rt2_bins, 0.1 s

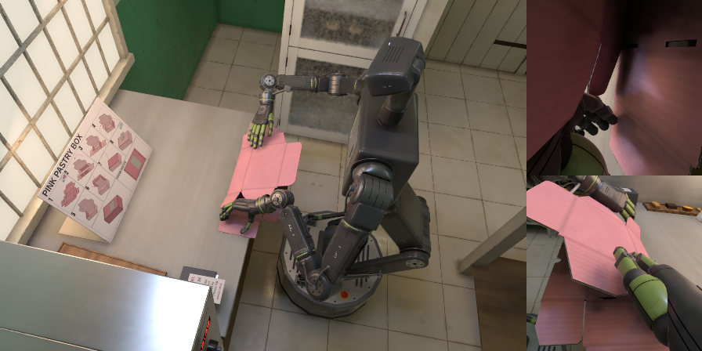R 378 -191 828, -43 33 -84, 37 91 17, 27, tips 55 104 74, 27 142 99, 2 149 106, -17 143 99, -40 123 85. L 432 216 807, 32 52 -79, -88 46 -6, 65, tips 12 -8 124, 20 -87 125, 4 -88 126, -13 -89 122, -27 -88 110. Base. Camera 252 847 2075, 8 -56 -83, -98 -21 4

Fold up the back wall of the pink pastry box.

0 130 126 134 132 141 125 195 128 128 128 128 128 128 128 128 128 128 128 128 128 128 128 128 128 128 128 128 128 79 128 128 128 128 128 128 128 128 128 128 128 128 128 128 128 128 128 128
